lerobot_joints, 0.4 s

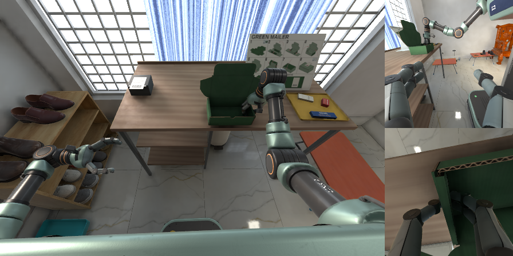R joints 41 11 75 12 -107 -84, 638 -314 803, 18 3 -98, 13 99 6, 7, tips 0 -13 145, 12 10 144, -12 12 146. L joints -4 48 82 135 -95 -18, 395 297 836, 2 -100 -4, -99 -1 -14, 98, tips 0 58 145, 12 -57 146, -12 -58 147. Torso joints 586. Base. Head -2 52. Camera 128 -2 1340, 61 -2 -79, -3 -100 0
{"right_j1.pos": 41.2, "right_j2.pos": 11.4, "right_j3.pos": 75.4, "right_j4.pos": 12.2, "right_j5.pos": -106.5, "right_j6.pos": -84.5, "right_grip.pos": 6, "right_thumb_x.pos": 0.0, "right_thumb_y.pos": -13.4, "right_thumb_z.pos": 144.8, "right_index_x.pos": 11.5, "right_index_y.pos": 9.7, "right_index_z.pos": 144.2, "right_middle_x.pos": -11.5, "right_middle_y.pos": 12.2, "right_middle_z.pos": 145.7, "left_j1.pos": -3.8, "left_j2.pos": 47.6, "left_j3.pos": 81.6, "left_j4.pos": 135.3, "left_j5.pos": -94.9, "left_j6.pos": -17.6, "left_grip.pos": 78, "left_thumb_x.pos": 0.0, "left_thumb_y.pos": 58.0, "left_thumb_z.pos": 145.5, "left_index_x.pos": 11.5, "left_index_y.pos": -56.8, "left_index_z.pos": 146.4, "left_middle_x.pos": -11.5, "left_middle_y.pos": -57.5, "left_middle_z.pos": 146.6, "t1.pos": 585.7, "forward.pos": 0.0, "left.pos": 0.0, "turn_left.pos": 0.0, "pan.pos": -2.0, "tilt.pos": 52.0}

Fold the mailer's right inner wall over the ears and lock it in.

{"right_j1.pos": 41.2, "right_j2.pos": 11.3, "right_j3.pos": 75.5, "right_j4.pos": 12.2, "right_j5.pos": -106.6, "right_j6.pos": -84.4, "right_grip.pos": 32, "right_thumb_x.pos": 0.0, "right_thumb_y.pos": -32.8, "right_thumb_z.pos": 145.8, "right_index_x.pos": 11.5, "right_index_y.pos": 29.8, "right_index_z.pos": 146.1, "right_middle_x.pos": -11.5, "right_middle_y.pos": 30.2, "right_middle_z.pos": 146.6, "left_j1.pos": -3.8, "left_j2.pos": 47.6, "left_j3.pos": 81.6, "left_j4.pos": 135.3, "left_j5.pos": -94.9, "left_j6.pos": -17.6, "left_grip.pos": 78, "left_thumb_x.pos": 0.0, "left_thumb_y.pos": 57.8, "left_thumb_z.pos": 145.6, "left_index_x.pos": 11.5, "left_index_y.pos": -57.1, "left_index_z.pos": 145.9, "left_middle_x.pos": -11.5, "left_middle_y.pos": -57.5, "left_middle_z.pos": 146.7, "t1.pos": 585.7, "forward.pos": 0.2, "left.pos": -0.1, "turn_left.pos": 0.0, "pan.pos": -2.0, "tilt.pos": 52.1}
